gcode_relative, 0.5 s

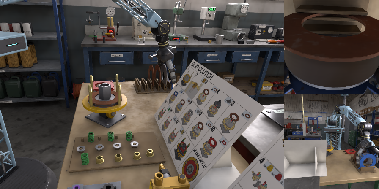R 837 577 930, 23 18 -96, -45 89 6, 134, tips 0 -83 176, 30 108 170, 0 75 179, -30 121 159. Base. Camera 991 -570 1308, -24 88 -41, 96 28 4

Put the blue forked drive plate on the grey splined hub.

G91 G1 X-0.2 Y-0.2 Z47.5 A0.0 B0.0 C0.0 S119.4
